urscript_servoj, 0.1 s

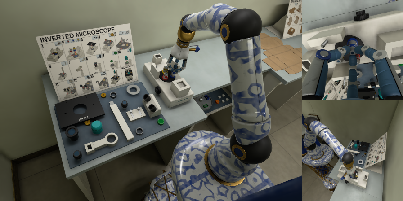R joints -4 36 -18 90 12 56 -157, 564 -76 127, 0 0 -100, -76 65 0, 12, tips 0 -14 146, 12 7 146, -12 7 146. Torso joints 578. Base. Camera 14 436 754, 50 -37 -78, -44 -89 14
servoj([-0.0642, 0.6331, -0.3056, 1.5654, 0.2145, 0.9746, -2.7431])
rq_move(233)
set_thumb([0.000, -0.014, 0.146])
set_index([0.012, 0.007, 0.146])
set_middle([-0.012, 0.007, 0.146])
set_torso([0.578])
set_base([0.000, 0.000, 0.0000])

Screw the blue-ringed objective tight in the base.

servoj([-0.1156, 0.6519, -0.3802, 1.5685, 0.2725, 0.9734, -2.4008])
rq_move(235)
set_base([0.000, 0.000, -0.0002])
